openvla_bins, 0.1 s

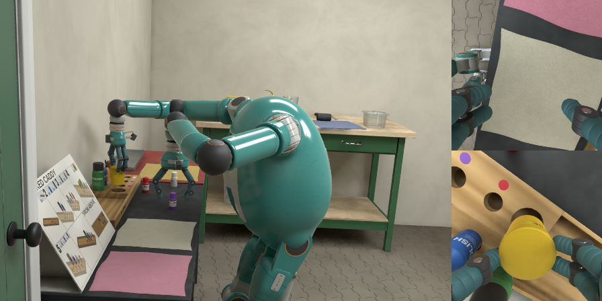R -436 64 2025, -4 98 21, 62 19 -76, 47, tips 0 -32 145, 12 32 147, -12 31 146. L -168 142 1625, -6 97 22, -98 -1 -21, 69, tips 0 44 145, 12 -42 146, -12 -42 146. Base. Camera 1461, 5 -97 -22

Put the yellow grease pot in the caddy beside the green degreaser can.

128 129 128 128 128 127 64 128 128 128 128 128 128 128 128 128 128 128 128 128 128 128 141 128 128 128 128 128 128 128 128 128 128 128 128
